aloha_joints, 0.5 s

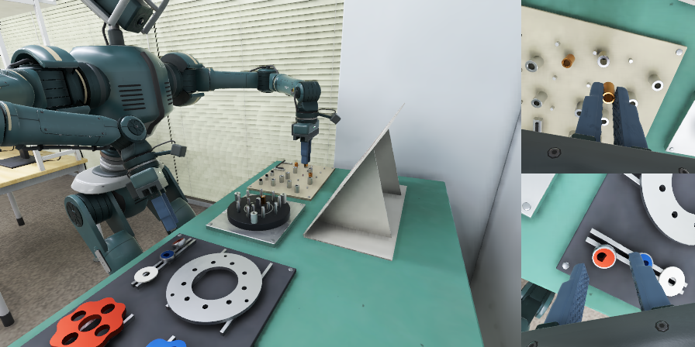R joints 92 59 -116 142 -136 75 48, 355 -202 61, 43 -1 -90, 63 -71 31, 42. L joints 87 46 -93 90 -92 85 44, 506 245 89, 0 0 -100, 0 -100 0, 12. Torso joints 371. Base. Camera 780 -574 363, -44 82 -35, 89 46 -3
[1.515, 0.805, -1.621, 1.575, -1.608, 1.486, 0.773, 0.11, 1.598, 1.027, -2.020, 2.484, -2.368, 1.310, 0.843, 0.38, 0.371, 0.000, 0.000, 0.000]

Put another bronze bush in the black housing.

[1.501, 0.518, -1.604, 1.546, -1.625, 1.504, 1.031, 0.00, 1.598, 1.028, -2.021, 2.485, -2.369, 1.310, 0.843, 0.38, 0.371, 0.000, 0.000, 0.000]
